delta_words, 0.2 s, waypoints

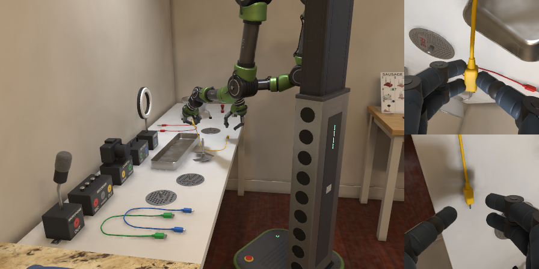R 149 571 1840, -34 91 24, -91 -38 15, 30, tips 0 -24 145, 12 23 146, -12 23 146. L -69 541 1841, 7 75 66, -96 23 -16, 8, tips 0 12 145, 12 -14 146, -12 -12 147. Base. Camera 653, -1 32 95, 100 3 0

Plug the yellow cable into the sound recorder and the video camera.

R left 15 down 23 away 16 tipnear 2 tipright 12 open 1t500500500i500500500m500500500 L left 1 tipaway 0 close 8t500478489i500518492m500521490 B500500500
